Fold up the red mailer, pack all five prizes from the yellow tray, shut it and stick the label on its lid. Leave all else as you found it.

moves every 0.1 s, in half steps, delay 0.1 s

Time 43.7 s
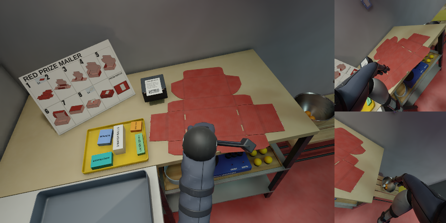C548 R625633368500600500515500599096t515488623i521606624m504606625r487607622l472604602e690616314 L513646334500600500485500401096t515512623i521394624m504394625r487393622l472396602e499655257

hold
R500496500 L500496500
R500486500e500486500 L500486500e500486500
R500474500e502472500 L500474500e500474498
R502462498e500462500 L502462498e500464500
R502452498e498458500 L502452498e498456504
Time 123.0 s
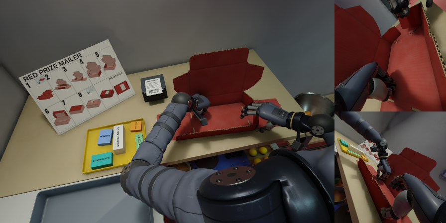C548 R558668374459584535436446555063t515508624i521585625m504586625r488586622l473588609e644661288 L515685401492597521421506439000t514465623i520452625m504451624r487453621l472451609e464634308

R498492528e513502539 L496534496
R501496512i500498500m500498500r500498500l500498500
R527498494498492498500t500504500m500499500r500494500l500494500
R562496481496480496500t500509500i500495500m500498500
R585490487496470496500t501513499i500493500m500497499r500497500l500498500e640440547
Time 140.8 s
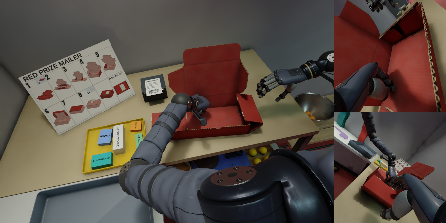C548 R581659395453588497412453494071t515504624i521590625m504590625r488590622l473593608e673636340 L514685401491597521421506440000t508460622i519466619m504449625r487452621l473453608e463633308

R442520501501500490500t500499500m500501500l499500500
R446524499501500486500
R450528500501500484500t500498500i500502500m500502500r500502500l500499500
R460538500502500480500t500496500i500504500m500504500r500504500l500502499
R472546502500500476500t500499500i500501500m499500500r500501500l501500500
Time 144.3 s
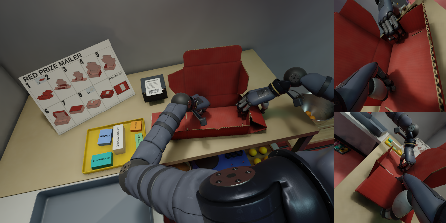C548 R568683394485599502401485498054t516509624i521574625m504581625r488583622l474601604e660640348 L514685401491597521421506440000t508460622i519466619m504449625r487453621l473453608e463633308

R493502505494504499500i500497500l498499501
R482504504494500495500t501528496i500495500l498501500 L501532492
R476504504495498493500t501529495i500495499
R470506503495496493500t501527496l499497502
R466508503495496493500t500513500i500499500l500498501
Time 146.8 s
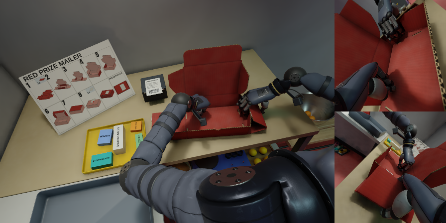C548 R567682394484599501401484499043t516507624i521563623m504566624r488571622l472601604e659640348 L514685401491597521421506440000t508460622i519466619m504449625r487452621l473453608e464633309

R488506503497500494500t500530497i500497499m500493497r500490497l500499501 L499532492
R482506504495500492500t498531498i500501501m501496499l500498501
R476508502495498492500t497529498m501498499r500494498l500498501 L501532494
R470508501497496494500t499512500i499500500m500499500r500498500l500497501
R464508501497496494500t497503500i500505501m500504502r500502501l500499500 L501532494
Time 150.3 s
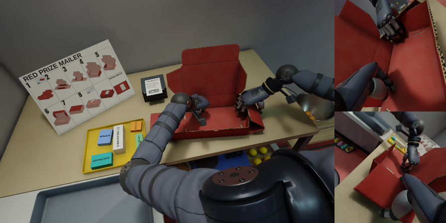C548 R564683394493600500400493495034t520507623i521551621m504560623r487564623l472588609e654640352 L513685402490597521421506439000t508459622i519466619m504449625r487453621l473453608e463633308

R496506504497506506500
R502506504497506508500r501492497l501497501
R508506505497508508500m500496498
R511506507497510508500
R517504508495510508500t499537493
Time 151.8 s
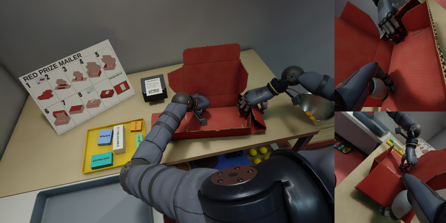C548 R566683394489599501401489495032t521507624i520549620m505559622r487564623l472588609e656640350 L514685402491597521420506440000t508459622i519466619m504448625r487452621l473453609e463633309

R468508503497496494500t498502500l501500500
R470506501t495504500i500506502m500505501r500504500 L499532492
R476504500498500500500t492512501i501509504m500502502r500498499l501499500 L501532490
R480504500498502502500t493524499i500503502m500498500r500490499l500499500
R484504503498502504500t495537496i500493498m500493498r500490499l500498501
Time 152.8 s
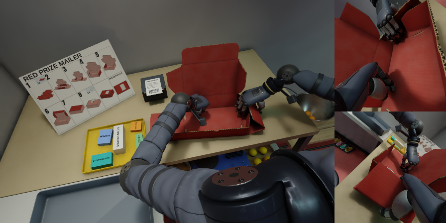C548 R565683394491600500400491496030t520508623i520550621m504557623r488562623l472587610e655640351 L514685402491597521421506439000t508459621i519466619m504448625r487452621l473453609e463633308

R506506505497506508500l501498500
R510506505497508506500r500492497
R516506505497510506500t499535494r500491496
R514504505m500496498l501497501 L507532491
R510504505r501489496
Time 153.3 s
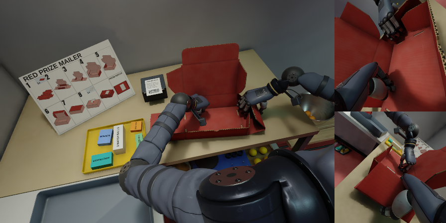C548 R567683394485599501401485498029t519511624i520552621m504559623r487565623l472587609e659640348 L514685402491597521421506439000t508459621i519466619m504448626r487452621l473453609e463633308

Ri500494497l500497501
Rl500498500
hold
R499506506494504481500
R491508507496498457500l501497501 L499532490
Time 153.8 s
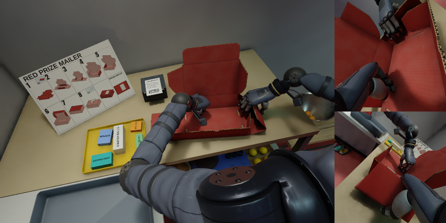C548 R567682394489599501401489497028t519512624i519552621m504558623r487565623l472586609e658640349 L514685402491597521421506440000t508458621i519466619m504448626r487452622l473452609e464633309

R491518507496498455500
R497532506497502470500r501492497 L501534492
R503546506498504480500t498534493i501495499m500499500r501494498l501500500
R506556505497504484500
R508558505497502486500
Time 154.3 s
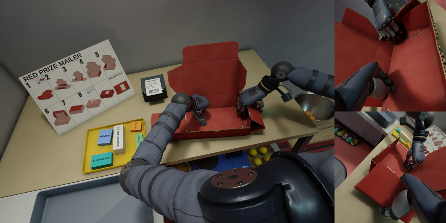C548 R566682394508600502400508496030t520509624i520551619m504556622r488561621l473584610e651637356 L514685401491597522420506440000t508457621i519466619m504447626r487451622l471451609e464633309

Rr500496499
R508556503
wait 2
R506544503497500490500
R502528500498500496500t498534494i500497501
R500514500498498498500t499515499i500498500r500498499
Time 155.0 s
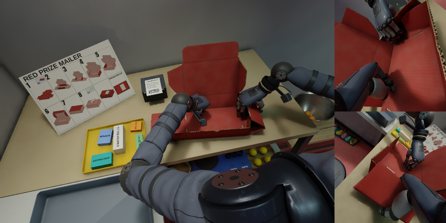C548 R566682394507600502400507497031t520508624i521551619m504556622r488562621l473584610e652638355 L514685401491597522420506440000t508457621i519466619m504447626r487451622l471451609e464633309

R498504500t500499500i500500499r500499500
R498498500t500497500i500501499m500501499r500501500l500501500
R496490500t500499500i500499499m500499499r500498500
R499474494498502502500t500499500i500501500m500500499r500500499l501500500
R503458486497502512500t500498500i500503501m500503500r500502499l500503500
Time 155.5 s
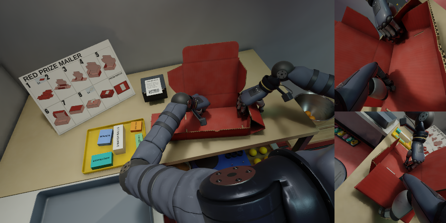C548 R566680394508600501400508496034t520506624i521551618m504557622r488562622l473586610e653637356 L514685402491597521420506440000t508457621i519466619m504448626r487451622l472452609e463633308

R506444482497502516500t498491500i500523506m500515502r500516499l500509497
R506434482499502516500t497482499i500534507m500530504r500532500l500514495
R507428485499502514500t496484499i500539505m500536503r500528501l500511495
R507426487499504514500t497495500i500520502m500516501r500508500l499503499
R517426487498504518500t498505501i500508499m500508499r500504500l499505498
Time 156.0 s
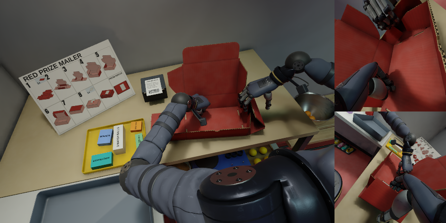C548 R567662388493600500400493498087t516488623i521590626m504590626r488592622l473598606e661634354 L514685402492597521420506440000t509458621i519466619m504448626r487452622l472452609e463633308

R535430489498504524500i500502499m500499499r500500499l499500500
R557442491500506528500t500512500i500498499m500499500r500501500l500496502
R573456494499506534500t500506501i500499500l500493503
R556476499498504526500t500501500l500499501
R524494502499502510500t500504500i500498500l500498501
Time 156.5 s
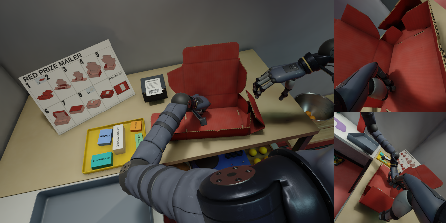C548 R578646385471596501404471503076t515500625i521591625m504590625r488591622l472594608e677629344 L514685402492597521420506440000t509458621i519466619m504448626r487452622l472452609e463633308

Rt500514500i500493500m500497500
R495504506t500499500i500499500m499500500
Rt500500499i500501500m500501500 Lt509477490m500512495
Rt500497499 L503528492t504489496i500502499m500506498r501502499
L507518493t501500500i500499500m501500500r500499500l500499500
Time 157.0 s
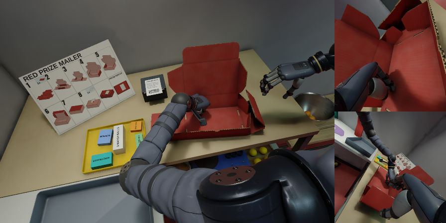C548 R581644385466594501406466503072t515503625i521589625m504589625r488591622l472592608e680628341 L515685401492597521420506440000t508458621i519466619m502448625r487452622l472452609e463633308

L510510495t501501500i500499501m502498501r500498500l499498500
L514502495t501502500i500497501m501497500r500497500l500498500
L504490496498504500500t501503500i501496502m500496500r500496500l499496500
L490478501500510500500t503510501i502485503m500489500r500490500l499487501
L478472504500514500500t505509502i502481505m500491499l500486501
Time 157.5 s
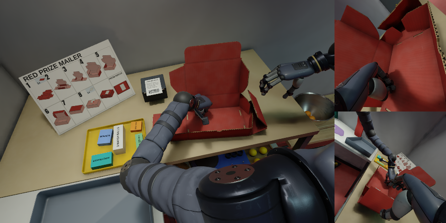C548 R581645385466594501406466504071t515504624i521590625m504590625r488591622l472592608e680628341 L516684401492598519419505441000t507461621i520464619m504444626r487448622l472448609e463632309

L474472504500514500500t506507503i502479505m500494500r500492499l501489500
L476472504500514500500t505502502i500485504r500494500l501494500
L478472504500514500500i500491502
L484482503500510500500t502500501i500495501m500501500
Lt501500500
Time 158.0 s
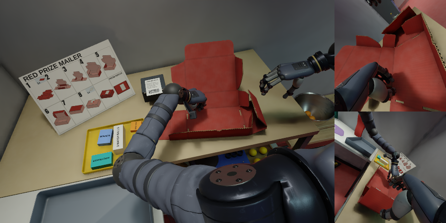C548 R581645385466594501406466504071t515504624i521590625m504590625r488591622l472592608e680628341 L510676402494598520412505453017t514469624i521439625m504436626r487436622l472434609e460627310

hold
L500500500t500497500i500502500m500502500r500502500l500503500
Lt500495500i500505500m500506500r500505500l500506500
Lt500495500i500506500r500506500
Lt500495500i500506500m500506500r500506500l501506500
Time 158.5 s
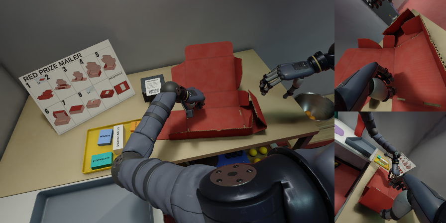C548 R581645385466594501406466503071t515504624i521590625m504590625r488591622l472592608e680628341 L509675402494598520412505453012t515467625i521441626m504440626r487439622l472438610e460627310

Lt500500499i500506500m500506500r500506500l501501499
L499510494500494500500i500506500m500506500r500506500
L495524488500484500500t500495499i499502499m500501499r500507500l501502499
L495534488500484500500t500490498i499502498m500500499r500504500l500499500
L496534496500492500500t501486497i499504498m500501499l500499500
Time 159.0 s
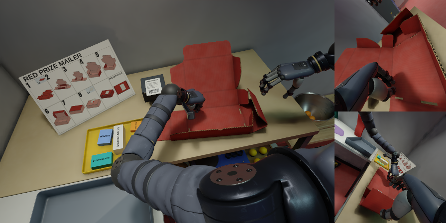C548 R581645385466594501406466503071t515504624i521590625m504590625r488591622l472592608e680628341 L508679400493598520415504447002t515465624i521448625m504447625r487449622l473440609e459629308

L498532502500496500500t500498501i500501501m500503501l500504500
L500532504500496500500t500499502l500504500
L500532502t500498501l500504500
L496538502500498500500t500496499i500502499m500501499l500504500
L496544502498498500500t501494498m500501499
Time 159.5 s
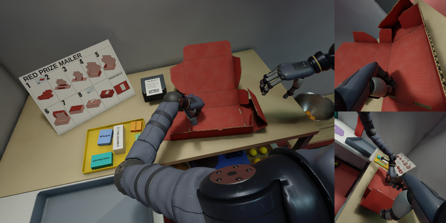C548 R581644384466594501406466503071t515504624i521590625m504590625r488591622l472592608e680628341 L508684401492598521417505444000t515460625i521449626m504450626r487449622l472444609e461631307

Lt501491497i500505498m500502499
Lt502486495i500507497m500503499
hold
Rt500503500i500498500m500498500r500499500l500498501
R465508511497510494500t500505500m500499500r500497500 Lt503486495i499505498
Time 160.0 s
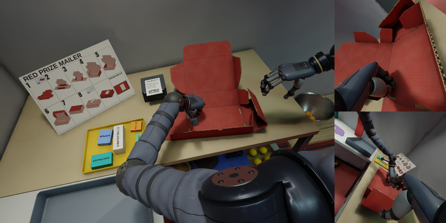C548 R581645384466594501406466503071t515504624i521590625m504590625r488591622l472592608e680628341 L509685401493598521418507443000t513459624i521452624m504451625r487449622l472447609e461632308

R422514519495526484500t500502500i500499500r500499500
R395514525494536479500t500502500i500499500m500499500r500495500l500496500
R391514527494538479500t500506500i500497500m500498500r500494500l500495500
R395518525496538480500t499505500i500495500m500495500r500496500l500497500
R400526523496538480500t499505500i500495500m500495500r500495500l500497500
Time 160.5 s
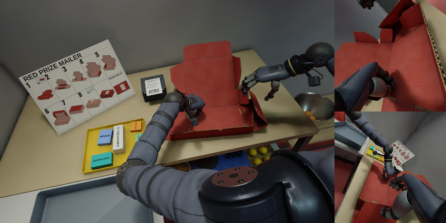C548 R560648388482598503406482530062t516510624i521586625m504588625r488584622l472585609e656635355 L509685401494598521418507443000t513459624i521452624m504451625r487449622l472447609e462632308

R414550524496532482500i500495500m500495500
R434578524495524484500t500501500i500499500m499500500
R454596522495518486500t501505500i500497500m500499500
R468604521495514490500t501500500i500499500 Lt503488496i499504499
R480596518497508494500t500504500i500497500m500498500
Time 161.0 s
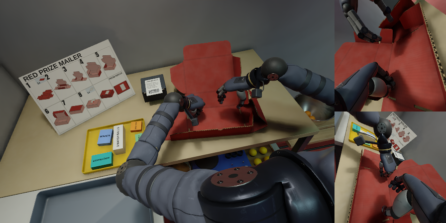C548 R542666393498600501415498552052t515515624i521581625m504583625r488581622l472583609e636642356 L509685401494598521418507443000t513458624i521452624m504451625r487449622l472447609e462632308

R489580511496504496500t500498500i500499500m500497500 Lt503489497i500503499
R493564507m500498500 Lt503492497i500501499m501501499
R497552506i500501500 Lt503493498
R499546506 L494516497t503491497i500502499
R497544506 L502478498t504487495i500504498m500503498
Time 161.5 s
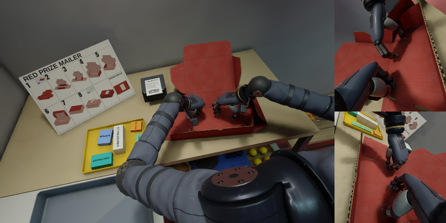C548 R540684394500600499416501555052t515514624i521580625m504581625r488581622l472583609e634646352 L509685401493598521418507443000t513459624i521451625m504450625r487449622l472447609e461632308

R500534502 L508434503t503490497i500504499m500501499r500498500l500499500
L507394509t502495498i499501499m500500499
R506534499i500506501 L499398516500514500500t501509500i500491500m500490500r501493500l500492500
Rt500503501i501506501m500502501 L488414525498534500500t501513501i500489501m500490501r500487501l500488501
L473446530498554500500t501510501i500490500m500491501r500492499l499492500
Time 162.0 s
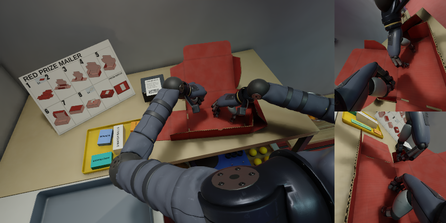C548 R539685395499600500416499555052t515512624i521577625m504579625r488581622l472583609e633646352 L510663402494598520414505450000t514460623i521446625m504445625r487445622l472442609e458623313

Ri501507501m500503501 L461480531498572500500t501506501i500493500m500494501r500494500l500497500
Rt500503501i501507501 L460510527498572500500t500507500i500493500m500492500r500494499l501493500
Ri501508501 L466530521500564498500i500493500m500493500r500496500l501494500
L477548512500542498500t500507500i500493500m500493500r500493500l500492500
Rt499503500i501509500 L489560507i500495500m500495500l500497500
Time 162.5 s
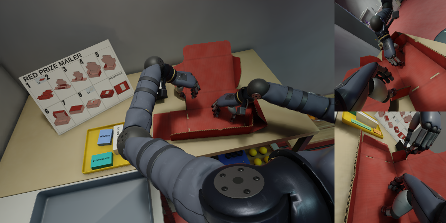C548 R540685395500600500416500555051t515513625i521577625m504580625r488581622l472583609e633646352 L502662408507598520400506507025t515473624i521433626m504433626r487434622l473431609e467617328

Ri500510500m500503501 L500550504500498502500t500503500i500498500m500497500r500496500l500497500
Rt499503500 L506526503500490502500t500496500i500502500m500503500r500502500l500502500
Rt499504500 L510508503500488500500t500494500i500506500m500506500r500505500l500505500
L510502503500488500500r500505500
L506500503t500495500i500506500m500506500r500505500l500505500
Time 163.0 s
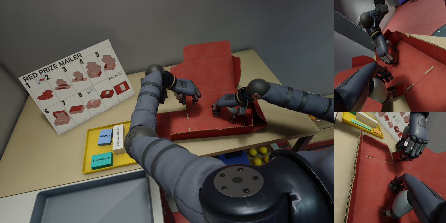C548 R540685395500600500416500555054t515512625i521583625m504580625r488581622l472583609e633646352 L503670408506598520400505504024t515472625i521433626m504433626r487433622l472431609e468621325

Ri500504501 Lt500495500i500506500m500506500r500505500l500506500
Rt499505500i500503501m500504502 Li500506500m500506500r500505500l500506500
Rt500504500i500501500m500501501 L497504506498498500500t500495500i500506500m500506500r500506500l500506500
Rt500508500i500497500m500499500 Lt500495500i500506500m500506500r500506500l500506500
Rt501510499i500495499m500498499 Lt500495500i500506500m500506500r500506500l500506500
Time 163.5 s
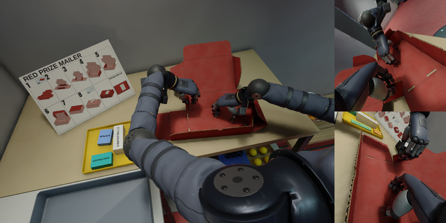C548 R540685395499600500416499555054t515512624i521583626m504580625r488581622l472583609e633646352 L504669407505598520400505501009t515466625i521442626m504442626r487441622l472440609e467621325

Rm500498500 Lt500494500i500506500m500506500r500506500l501506500
L500504504t500494499i500505499m500505499r500505500
Rt501510499i500496500 Lt500496499i499503499m500501499r500507500l500506500
Rt500509499 Lt501491496i499505497m500501498
Rt500509500i500497500m500500501 Lt501487495i499507497m500502498
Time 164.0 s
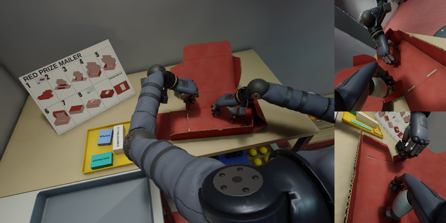C548 R539685395500600500416500555054t515511624i521582625m504579625r488581622l472583609e633646352 L504669407505598520400505501000t515462625i521446626m504448626r487449622l472447610e467621325

Rt500508500 Lt502486495i500508497r501503499
Ri500498500 Lr501504498
Rt500507500m500501500 L503510494500488500500t501487496e484504480
L510518479500470500500i499508497
L514526473498456500500
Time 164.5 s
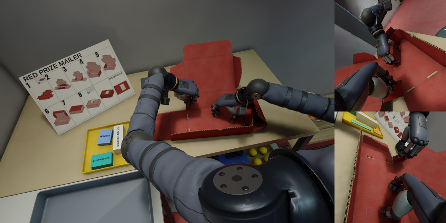C548 R539685395499600500416500555054t515511624i521582625m504579624r488581622l472583609e633646352 L505670405502598521401504490000t515461624i522447626m504448625r487450623l472451610e464622320

Rt500508500 L520532478498450500500
Rt501509500i500497501m500500501 L523534484500446500500
L525538490500446500500
L518540496498460498500l502502499
Ri500497500 L508540503498478498500
